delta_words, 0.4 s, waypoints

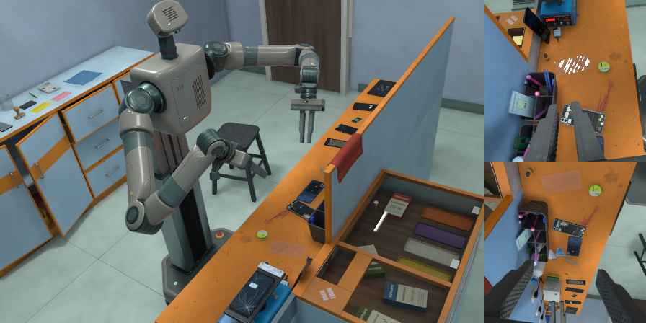R -78 928 1234, 41 79 46, -78 3 63, 90. L 135 1005 1502, -15 84 -52, -91 9 41, 19. Camera 2140, -7 58 81, 99 12 0

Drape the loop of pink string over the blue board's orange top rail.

R left 24 down 9 near 3 tipaway 1 ccw 2 tipleft 1 L left 42 down 105 away 1 tipaway 3 cw 4 tipleft 2 close 3
